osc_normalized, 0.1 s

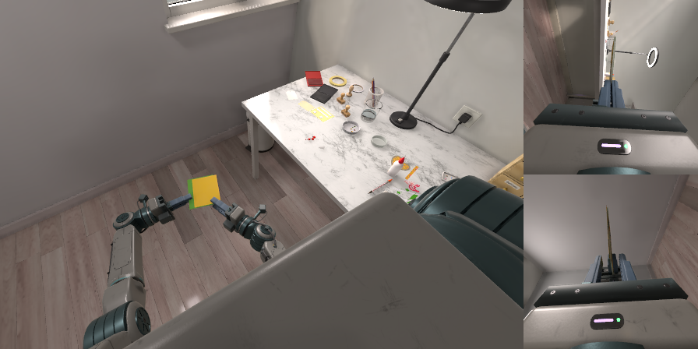R 529 -89 735, 92 39 -1, -1 0 -100, 30. L 598 -13 735, -1 -100 0, 0 0 100, 2. Camera 116 -37 1435, 51 -30 -81, -50 -86 0

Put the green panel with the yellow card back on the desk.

[0.000, 0.000, 0.000, 0.000, 0.000, 0.000, 0.99, 0.000, 0.000, 0.000, 0.000, 0.000, 0.000, 1.00]
